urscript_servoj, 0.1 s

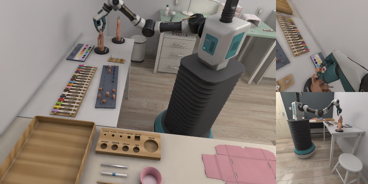R joints 60 51 71 45 -93 -10, 549 -597 1001, 0 0 -100, 99 -11 0, 5, tips 15 31 124, 16 58 125, 7 45 63, -10 42 56, -22 41 51. Torso joints 246. Base. Camera 996 559 1516, -44 -60 -66, -85 53 8
servoj([1.0498, 0.8904, 1.2456, 0.7776, -1.6247, -0.1686])
rq_move(241)
set_thumb([0.015, 0.031, 0.124])
set_index([0.016, 0.058, 0.125])
set_middle([0.007, 0.045, 0.063])
set_ring([-0.010, 0.042, 0.056])
set_little([-0.022, 0.041, 0.051])
set_torso([0.246])
set_base([0.000, 0.000, 0.0000])

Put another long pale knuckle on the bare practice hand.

servoj([1.2072, 0.8968, 1.0352, 0.7196, -1.6192, -0.3311])
rq_move(255)
set_thumb([0.017, 0.043, 0.121])
set_index([0.018, 0.046, 0.122])
set_little([-0.021, 0.041, 0.052])
